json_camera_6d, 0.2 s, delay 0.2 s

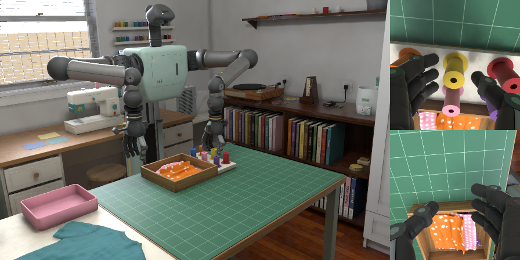R -234 100 1428, 3 96 27, -67 -18 71, 46, tips 0 -32 145, 23 30 146, 0 31 147, -23 31 146. L 92 95 1708, -1 96 29, 68 22 -70, 46, tips 0 32 145, 23 -31 147, 0 -31 147, -23 -31 146. Base. Camera 624, -4 -96 -27
{"right": {"position": [-0.234, 0.100, 1.428], "rotation": [-0.737, 0.203, -0.644, -0.675, -0.184, 0.715], "gripper": 0.046, "thumb": [0.000, -0.032, 0.145], "index": [0.023, 0.030, 0.146], "middle": [0.000, 0.031, 0.147], "ring": [-0.023, 0.031, 0.146]}, "left": {"position": [0.092, 0.095, 1.708], "rotation": [0.734, -0.188, 0.652, 0.679, 0.219, -0.701], "gripper": 0.046, "thumb": [0.000, 0.032, 0.145], "index": [0.023, -0.031, 0.147], "middle": [0.000, -0.031, 0.147], "ring": [-0.023, -0.031, 0.146]}, "base": [0.000, 0.000, 0.000]}

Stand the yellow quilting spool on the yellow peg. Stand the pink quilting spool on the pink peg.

{"right": {"position": [-0.234, 0.100, 1.428], "rotation": [-0.737, 0.203, -0.644, -0.675, -0.184, 0.715], "gripper": 0.046, "thumb": [0.000, -0.033, 0.145], "index": [0.023, 0.031, 0.146], "middle": [0.000, 0.031, 0.146], "ring": [-0.023, 0.031, 0.146]}, "left": {"position": [0.094, 0.073, 1.704], "rotation": [0.734, -0.198, 0.649, 0.679, 0.221, -0.700], "gripper": 0.046, "thumb": [0.000, 0.033, 0.144], "index": [0.023, -0.031, 0.147], "middle": [0.000, -0.031, 0.147], "ring": [-0.023, -0.031, 0.146]}, "base": [0.000, 0.000, 0.000]}
